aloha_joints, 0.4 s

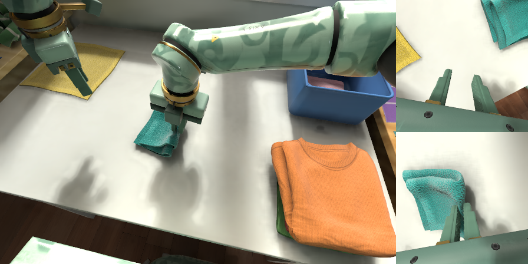R joints 113 -5 -106 86 -105 80 71, 468 116 52, 1 12 -99, -9 -99 -12, 8. L joints 131 67 -108 117 135 -109 33, 473 323 151, -1 0 -100, -77 -64 1, 34. Torso joints 171. Base. Head 12 57. Camera 214 15 448, 53 11 -84, 20 -98 0
[2.285, 1.173, -1.893, 2.043, 2.360, -1.904, 0.582, 0.31, 1.977, -0.087, -1.848, 1.500, -1.838, 1.388, 1.247, 0.07, 0.171, 0.000, 0.000, 0.000, 0.202, 1.001]

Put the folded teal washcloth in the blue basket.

[2.283, 1.172, -1.893, 2.042, 2.359, -1.902, 0.581, 0.31, 2.110, -0.114, -1.806, 1.434, -1.733, 1.540, 1.014, 0.04, 0.172, 0.000, 0.000, -0.001, 0.202, 1.001]
